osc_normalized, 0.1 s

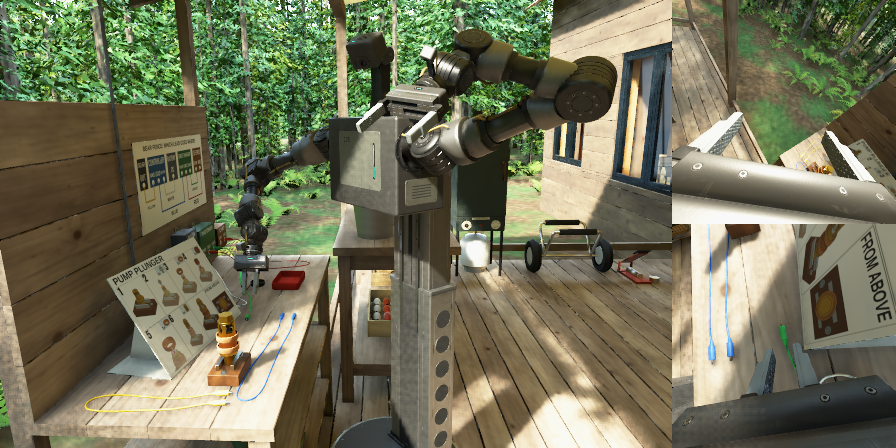R 406 -266 899, 32 44 -84, 81 -59 0, 25. L 390 471 1438, 86 11 -50, 21 -97 15, 110. Base. Camera 937 1187 1471, -50 -83 -23, -85 52 -3

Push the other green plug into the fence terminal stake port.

[0.011, 0.018, -0.032, 0.000, 0.000, 0.007, 0.54, 0.000, 0.000, 0.000, 0.000, 0.000, 0.000, -1.00, 0.000, 0.000, 0.000]
